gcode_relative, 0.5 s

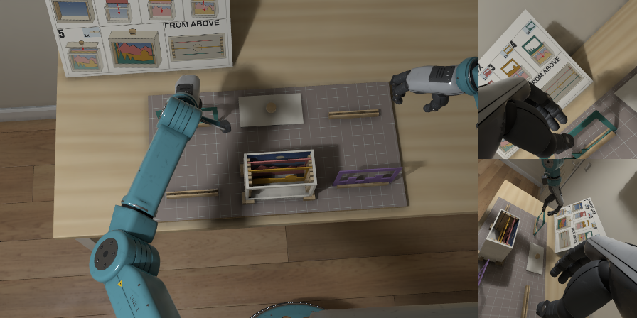R 520 -209 325, 0 0 -100, 48 88 0, 40, tips 15 20 125, 21 75 126, 4 75 126. L 623 221 162, 0 0 -100, -100 4 0, 16, tips 15 -31 125, 21 -62 125, 4 -63 125. Base. Camera 93 176 1429, 30 -3 -95, -10 -99 0

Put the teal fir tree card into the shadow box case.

T1 G91 G1 X0.0 Y0.0 Z0.0 A0.0 B0.0 C0.0 S40.2
T2 G91 G1 X10.9 Y15.0 Z-1.5 A-0.1 B0.1 C0.3 S16.2
